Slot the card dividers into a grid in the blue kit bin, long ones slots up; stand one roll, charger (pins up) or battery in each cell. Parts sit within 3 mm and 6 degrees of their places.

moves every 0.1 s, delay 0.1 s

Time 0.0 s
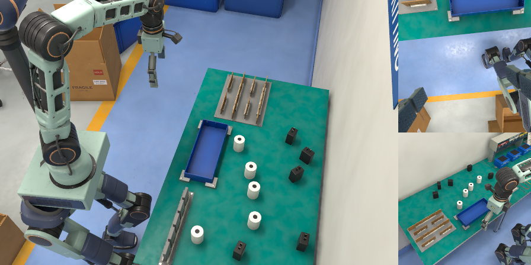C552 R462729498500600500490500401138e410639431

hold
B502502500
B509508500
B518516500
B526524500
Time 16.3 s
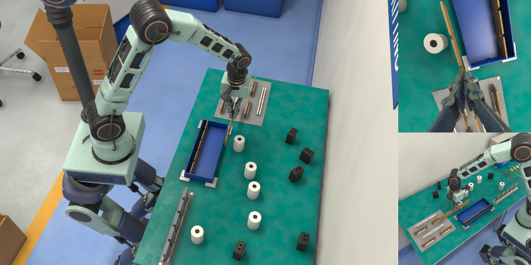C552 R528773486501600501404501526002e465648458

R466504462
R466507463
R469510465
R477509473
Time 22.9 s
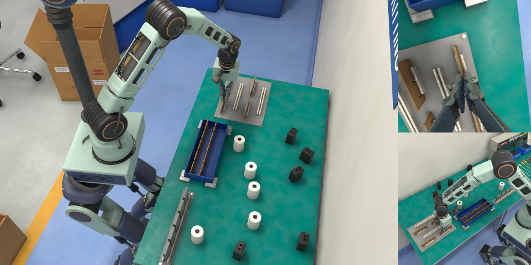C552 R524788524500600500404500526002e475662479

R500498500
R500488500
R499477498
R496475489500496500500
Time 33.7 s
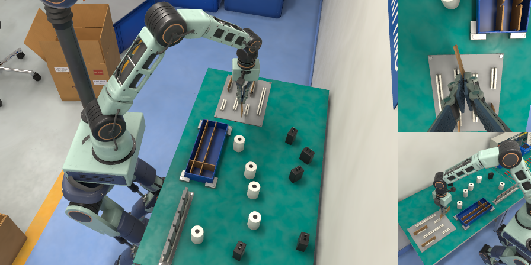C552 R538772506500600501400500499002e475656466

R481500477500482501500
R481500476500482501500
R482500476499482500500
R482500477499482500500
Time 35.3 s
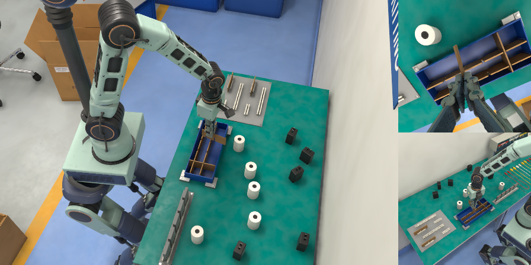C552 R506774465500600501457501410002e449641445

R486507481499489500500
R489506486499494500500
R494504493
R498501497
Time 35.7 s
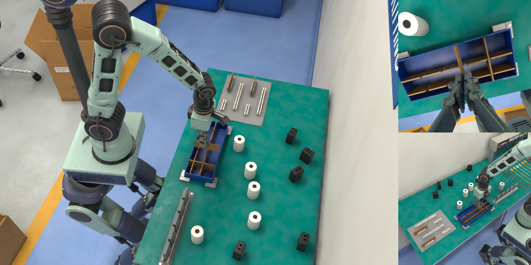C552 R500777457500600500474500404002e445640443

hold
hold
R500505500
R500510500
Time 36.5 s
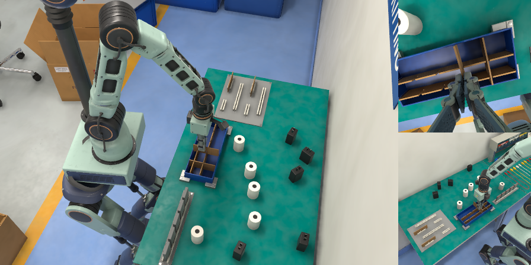C552 R500782456500600500474500404002e451641443

R500515500
R500511500
hold
R500501500
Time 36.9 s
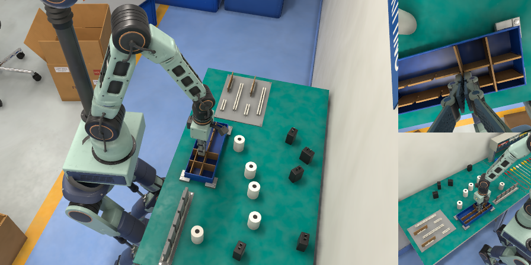C552 R500788456500600500474500404002e457643443

hold
hold
R500501500500500500516
hold
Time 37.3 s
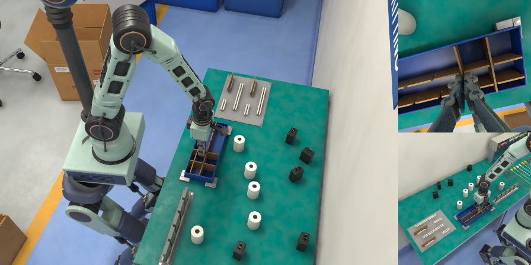C552 R500789456500600500474500404002e457643443

hold
hold
hold
hold
R500490500
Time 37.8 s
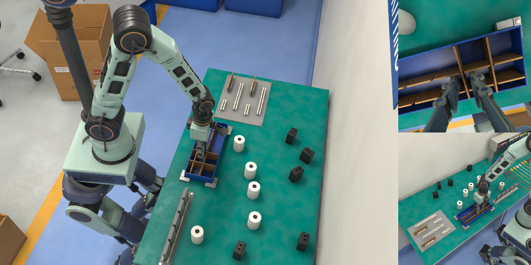C552 R500789456500600500474500404022e457644443

R500473500
R503468508500497500500
R507479523500490500500
R512491534500485501500
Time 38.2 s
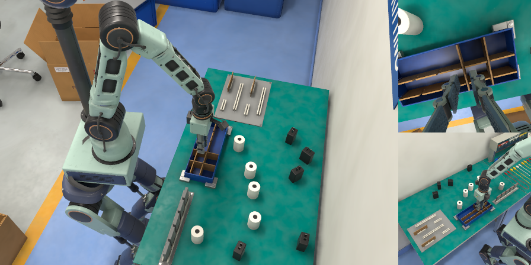C552 R500780457500600500475500403022e449641443

R512497538500483501500
R512500538501481500500
R512501538501481500500
R513501538500481500500
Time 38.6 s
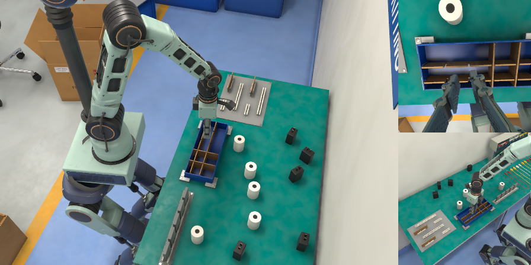C552 R505777471499600500496500400022e454642446

R513501538500481500500
R512501538501481499500
R512501536501481499500
R512501537501481500500e522512508
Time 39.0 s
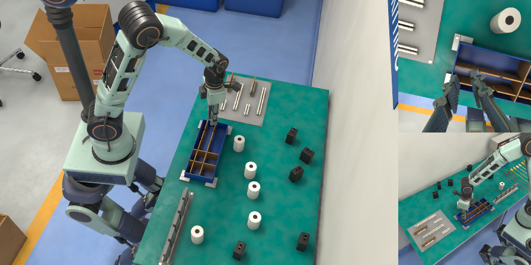C552 R511778489499600499528500404022e463646450

R512501537501482500500e523513508
R513501537501482500500
R513501538501481499500
R512501537500481499500
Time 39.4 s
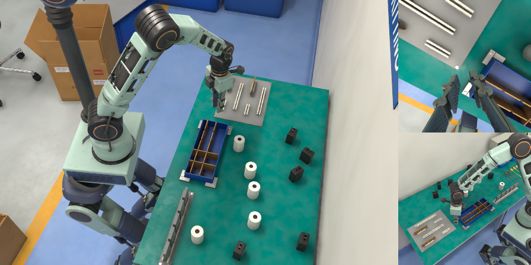C552 R516778505499600500554500416022e473652455

R512500537500481499500
R512501538501481500500
R512501537501481500500
R512501537501481499500
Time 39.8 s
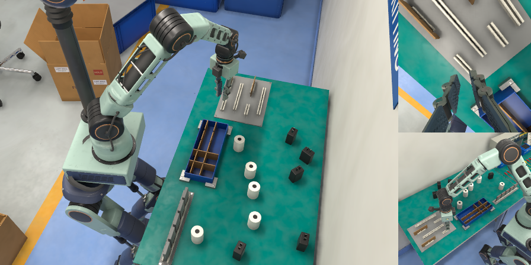C552 R521779521499600499576500435022e481659462

R512501537500482499500
R513501536500482499500
R513501536501482500500
R511501532501485500500
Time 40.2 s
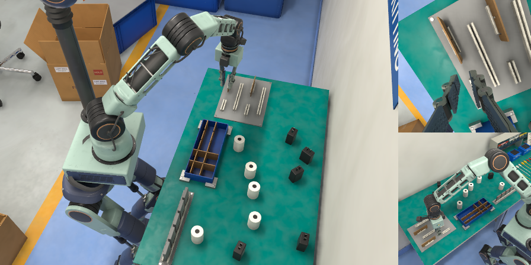C552 R527779538500600499591500459022e488669471

R508501526501491499500
R505501517501496499500
hold
R501500501
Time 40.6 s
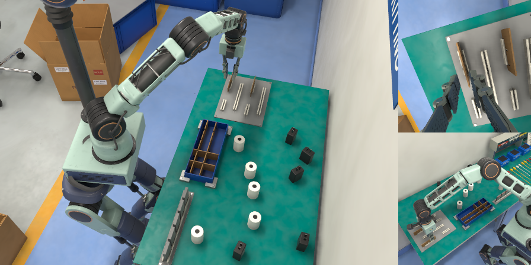C552 R530779549500600500596500473022e491677478

hold
hold
R500510500
R501519499
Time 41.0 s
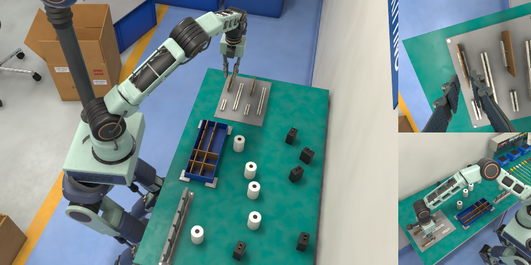C552 R531779549500600500596500473022e491677478

R501523499
R500518500
R499511500
hold
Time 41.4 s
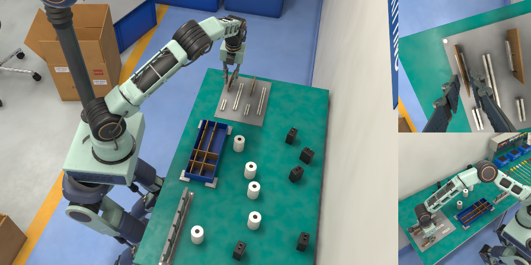C552 R531787549500600500596500473022e493680479

R500500500
hold
R500500500500500500478
hold
hold
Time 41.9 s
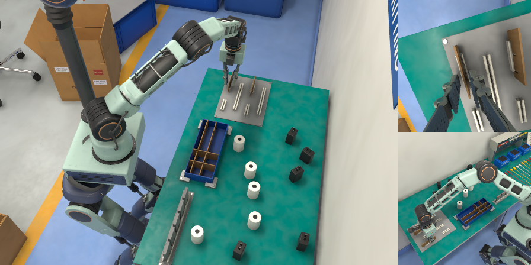C552 R531788549500600500596500473016e493681480

hold
hold
hold
R500498500
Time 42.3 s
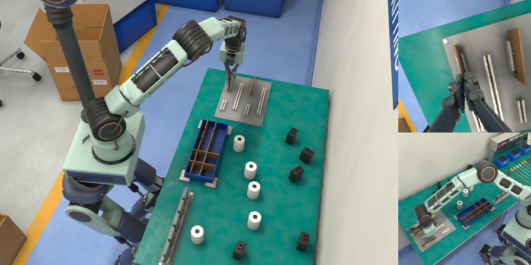C552 R531788549500600500596500473002e493681480

R500488500
R500477498
R496475489500504500500e494484487
R492479479500509500500e492478481
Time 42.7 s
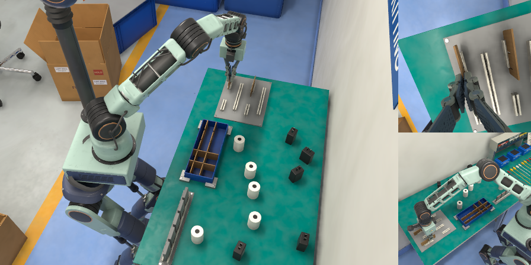C552 R531782548500600501596500473002e491678478

R490487472500514500500
R489493469500517501500
R489498468499519501500
R489499467499519501500
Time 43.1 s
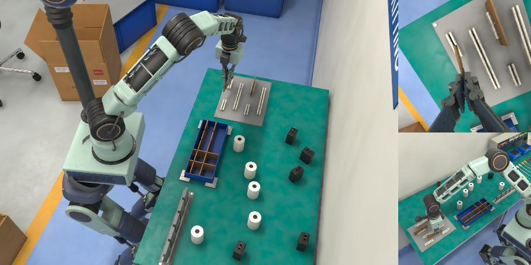C552 R527777538501600501590500455002e487668470

R489499467499519501500
R489499468500519501500
R489500468500520500500
R489500468499520500500
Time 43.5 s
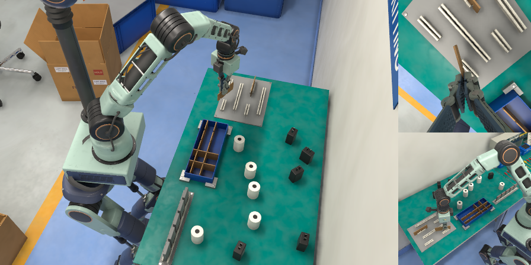C552 R521777522500600501570500429002e480659463

R489500467499519501500
R489500467500519501500
R489500467500519500500
R489500468499519500500
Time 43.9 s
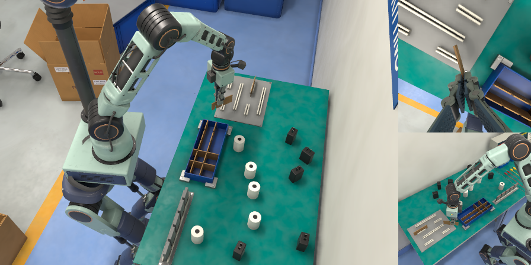C552 R517777507501600501546500411002e472652457

R489500468499519501500
R489500468500519501500
R489500468500519500500
R488500467499520500500
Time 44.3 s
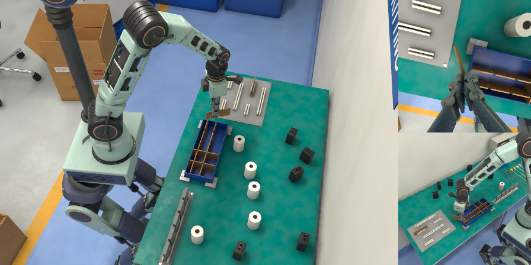C552 R512777494500600501519501402002e464647452

R489500467499519501500
R489500467500519501500
R489500468500519500500
R489499469499518500500
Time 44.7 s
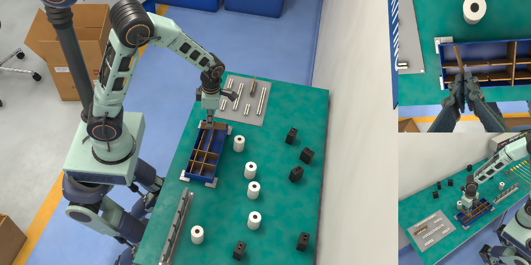C552 R507777479500600501490501400002e457643449

R491499473499513500500
R493500479500507501500
R496500488
hold
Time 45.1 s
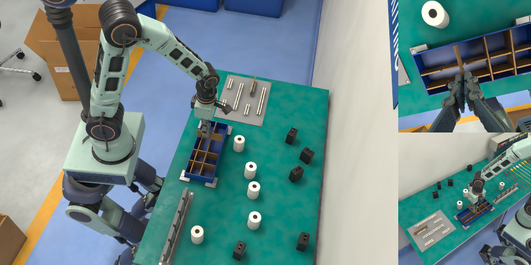C552 R503777469500600501474501403002e450641446

R500500500499500500500
hold
hold
R500505500
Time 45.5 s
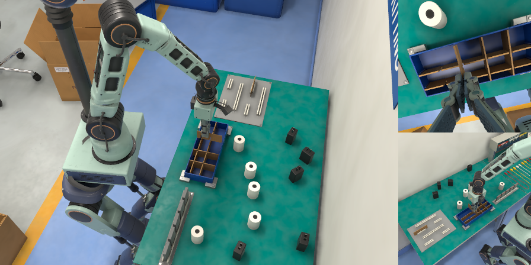C552 R503777469500600500474500403002e450641446

R500510500
R500513500
R500514500
R500517500
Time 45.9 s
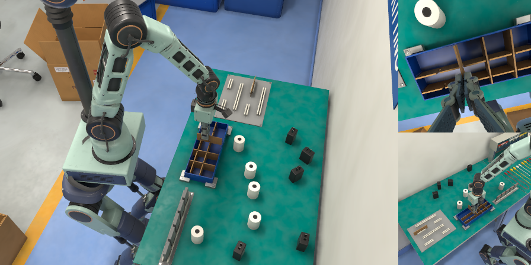C552 R503780469500600500474500403002e453642446

R500518500
R500515500
R500511500
hold
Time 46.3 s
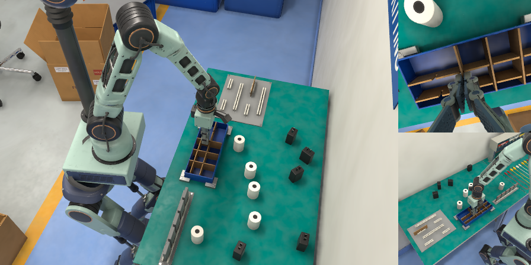C552 R503788469500600500474500403002e460645447

hold
R500501500
hold
R500501500500500500516
hold
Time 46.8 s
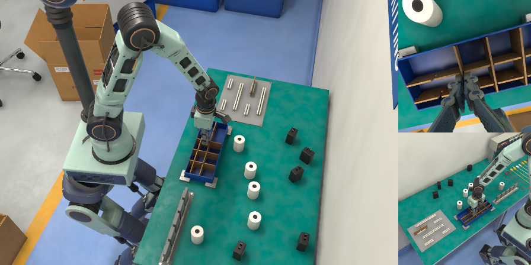C552 R503789469500600500474500403002e461645447

hold
hold
R500497500
R500483500
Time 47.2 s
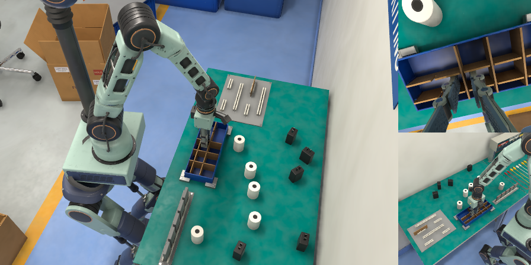C552 R503789469500600500474500403022e461645448

R501469502500499500500
R508472512500494500500
R517484523500488500500
R521495529500483501500
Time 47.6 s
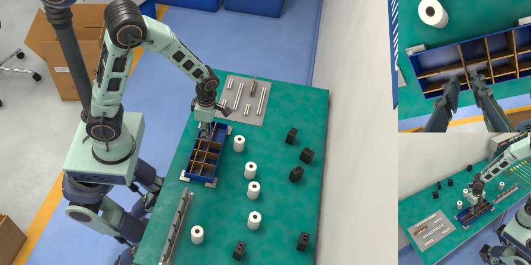C552 R504779471501600500477500403022e453642447

R521499530500482501500
R521500530500482500500e524511503
R521501530500481499500e524511503
R521501529501481499500e523512506
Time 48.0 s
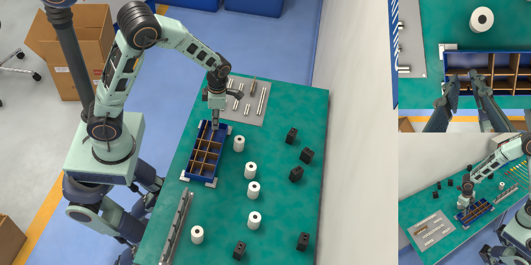C552 R512778482500600499500499400022e462646449

R521501530501481500500
R521501530501481500500
R520501529500481500500
R520501529500481499500
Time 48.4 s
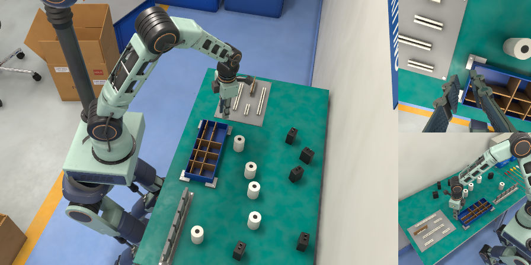C552 R523778496499600500532500405022e473652452

R521501530501481499500
R521501529501481499500
R521501529500482500500
R520501530500482500500
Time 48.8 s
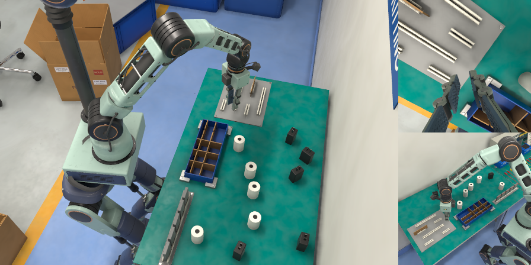C552 R532778509500600500558500418022e482659457

R521501530501481499500
R521501529501481499500
R521501529500481499500
R521502529500481499500
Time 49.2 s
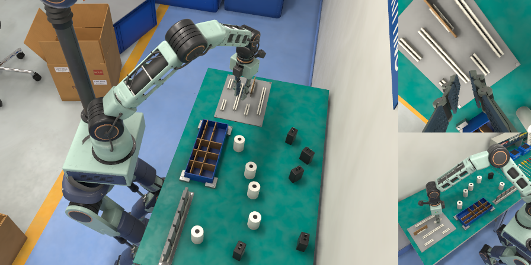C552 R541779522500600500578500438022e490669463

R520501530501481499500
R520501529501482500500
R520501527500484500500
R517501524500488499500
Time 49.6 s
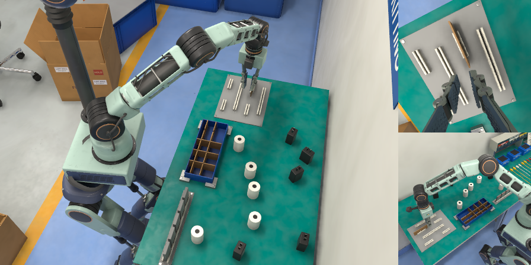C552 R549779535499600500593501462022e497681471

R512501518500493499500
R507500509
R503501503
hold
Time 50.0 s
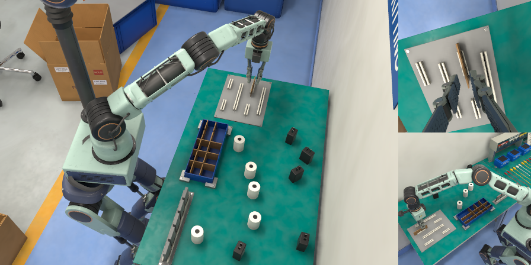C552 R555779542499600499597501474022e499690479

hold
R500508500501500499500
R499518500
R499522500
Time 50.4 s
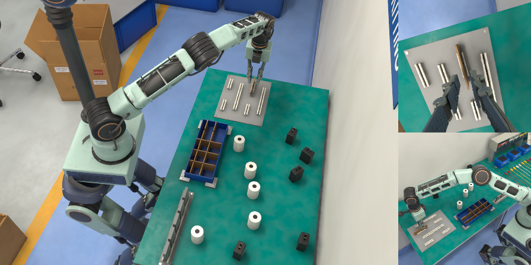C552 R555781543500600500596500474022e499690478

R500519500
R500511500
hold
hold
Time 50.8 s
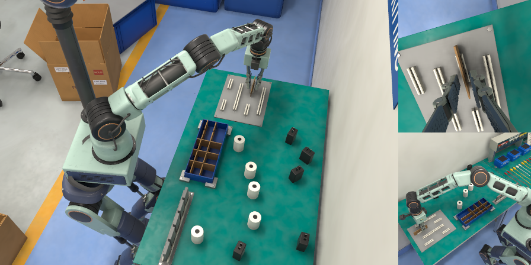C552 R555788543500600500597500474022e500693479

hold
R500500500500500500478
hold
hold
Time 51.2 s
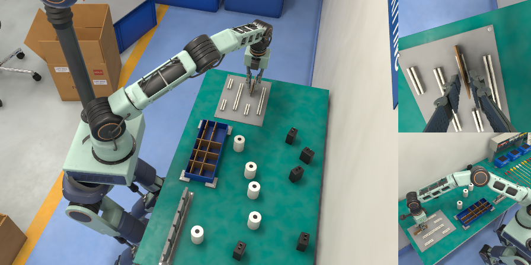C552 R555788543500600500596500474016e500693479

hold
hold
hold
R500498500
